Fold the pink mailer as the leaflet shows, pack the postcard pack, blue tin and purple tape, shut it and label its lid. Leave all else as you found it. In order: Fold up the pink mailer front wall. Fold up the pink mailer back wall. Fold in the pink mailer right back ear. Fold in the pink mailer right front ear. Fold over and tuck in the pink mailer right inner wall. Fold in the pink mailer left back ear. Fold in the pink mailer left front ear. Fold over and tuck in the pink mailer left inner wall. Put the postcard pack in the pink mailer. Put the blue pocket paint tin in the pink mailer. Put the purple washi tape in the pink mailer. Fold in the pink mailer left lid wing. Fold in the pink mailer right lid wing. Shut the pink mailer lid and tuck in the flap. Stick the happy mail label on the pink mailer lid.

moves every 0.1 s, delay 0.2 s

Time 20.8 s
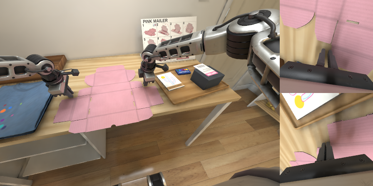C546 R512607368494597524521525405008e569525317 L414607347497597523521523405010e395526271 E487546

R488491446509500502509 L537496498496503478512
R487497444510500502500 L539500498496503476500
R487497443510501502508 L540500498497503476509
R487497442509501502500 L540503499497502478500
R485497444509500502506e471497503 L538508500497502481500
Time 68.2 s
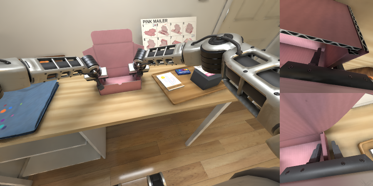C546 R499607393487582556597500524034e558537318 L445607378487582555403500476034e419537288 E487546

R515447477496499500500 L498449480498494495500
R526456472493498499513 L493454477495488490503
R537469468489497498500 L488464476493482485500
R545479464486496497515 L485473476491478481500
R549485463485496497500e544487482 L483479476490476479500
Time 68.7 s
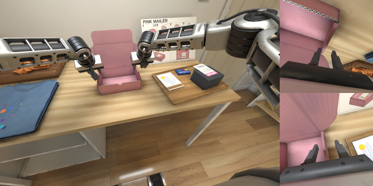C546 R506587383486585551597500525055e572523316 L444587370488585552406507467037e411525283 E487546

R549489464485496497515 L482481477490476479503
R551497465484496496500 L484483479489476480500
R552505466483496496516 L486483482489476481500e490494490
R553510467483496496500 L489484485488475483500
R551511468483496496509 L491485487487475484500
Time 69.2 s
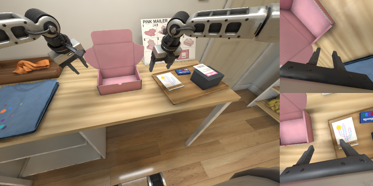C546 R532579364489596526595502532085e595518306 L435574357504594533437528428040e401521275 E487546

R543509473485496497500 L493486490487475484500
R532508480489497498500 L495487491487475485503
R518505488494499499500 L496487492486475486500
L496487493486476486500
R500500500499500499500 L497490495489480488500
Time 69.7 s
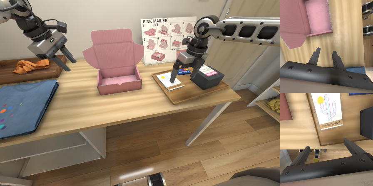C546 R556584348493600500592507538110e609522296 L430565351522596516487519403042e399519272 E487546

L497493496492485492500
L499496498495492496500
L500499499
hold
hold
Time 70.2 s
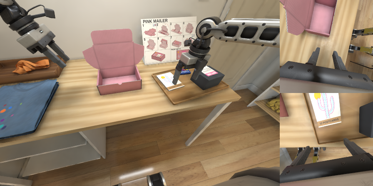C546 R557584347494600497592507538110e610522296 L429560348536593508522500402043e399519273 E487546

hold
hold
B504500500
B516500500
B531500500
B544500500
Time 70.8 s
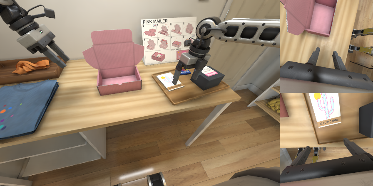C546 R557584348494600498592507538110e610522296 L429560348536593508522500402043e399520272 E487546

B551500499
B551500499
B544500500
B532500500
B515500500
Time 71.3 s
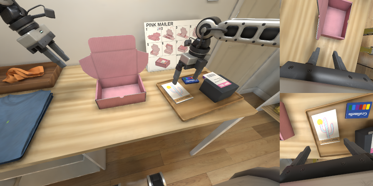C546 R557584347494600497592507538110e610522293 L429561348536593508521500402043e399519270 E487546

hold
hold
hold
hold
hold
